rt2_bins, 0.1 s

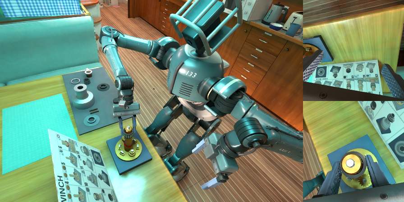R 427 54 173, 20 54 -82, 94 -34 1, 44. L 317 358 253, 29 -18 -94, 50 86 -1, 110. Base. Camera 630 449 772, -45 -57 -68, -83 55 9

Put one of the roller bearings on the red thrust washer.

0 128 128 120 128 128 128 176 128 128 128 128 128 128 0 128 128 128
